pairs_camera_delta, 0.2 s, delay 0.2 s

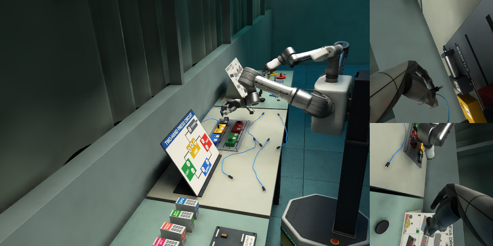R 618 -366 2369, -26 47 84, -88 25 -41, 12, tips 16 31 122, 18 71 123, 7 47 80, -11 44 71. L 252 -67 2116, -79 55 -28, 50 31 -81, 0, tips 18 -40 123, 22 -59 124, 7 -48 70, -11 -45 63. Base. Camera 899, -8 -91 -40

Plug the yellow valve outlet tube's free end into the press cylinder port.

R: position x=+0 y=+0 z=+0 thumb thumb_x=+0 thumb_y=+0 thumb_z=+0 index index_x=+0 index_y=+0 index_z=+0 middle middle_x=+0 middle_y=+0 middle_z=+0 ring ring_x=+0 ring_y=+0 ring_z=-1 | L: position x=+2 y=+11 z=+0 rotation rx=-0.7 ry=+0.0 rz=+0.6 thumb thumb_x=+2 thumb_y=-11 thumb_z=-5 index index_x=-1 index_y=+9 index_z=-5 middle middle_x=+0 middle_y=-1 middle_z=-2 ring ring_x=+0 ring_y=-1 ring_z=-2 | base forward=+0 left=+0 turn_left=+0.0
